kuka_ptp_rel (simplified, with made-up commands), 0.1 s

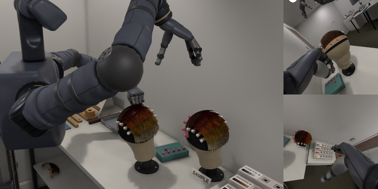R joints 130 40 -84 100 94 -97 60, 487 -148 618, 0 0 -100, 100 0 0, 96, tips 15 -12 123, 21 106 124, 4 106 125, -13 107 122, -28 104 102. L joints 63 76 -82 82 155 -70 -107, 461 351 230, 11 -45 -89, -5 89 -45, 0, tips 15 -36 124, 16 -57 125, 6 -45 63, -10 -42 56, -22 -42 51. Torso joints 755. Base. Camera 189 -1001 849, 20 91 -36, 98 -21 3

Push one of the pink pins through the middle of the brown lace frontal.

R: PTP_REL {A1 -0.03, A2 -0.02, A3 -0.02, A4 -0.05, A5 -0.02, A6 0.02, A7 -0.03}
L: PTP_REL {A1 -1.06, A2 2.15, A3 0.67, A4 2.18, A5 2.11, A6 -0.99, A7 -3.52}
